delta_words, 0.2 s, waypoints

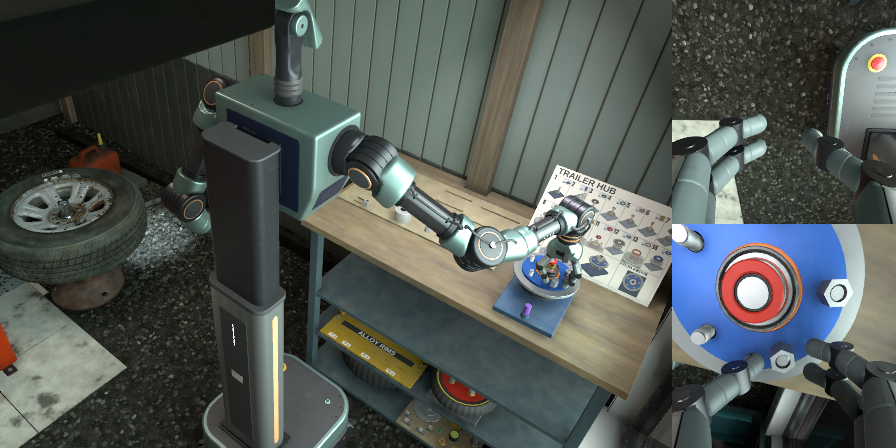R 681 1047 1124, 8 100 -2, 96 -9 -25, 34, tips 0 -26 145, 12 26 146, -12 24 146. L -307 1434 1441, -11 99 6, 73 12 -67, 30, tips 0 24 145, 12 -23 147, -12 -23 147. Base. Camera 2028, 4 62 79, 100 -6 0

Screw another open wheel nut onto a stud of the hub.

R away 1 tipaway 0 close 2t500500500i500498500m500500500 L right 0 tipaway 0 open 1t500500500i500500500m500500500 B500500500
